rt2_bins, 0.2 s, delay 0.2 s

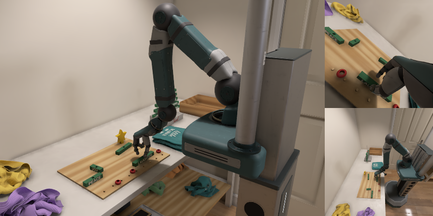R 418 69 798, 0 8 -100, 100 3 0, 14, tips 15 26 124, 16 67 125, 6 43 74. Base. Camera -283 837 1371, 57 -75 -33, -80 -61 0

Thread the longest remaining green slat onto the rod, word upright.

0 128 128 122 128 128 128 218 128 128 128 128 128 128 128 128 128 128 128 128
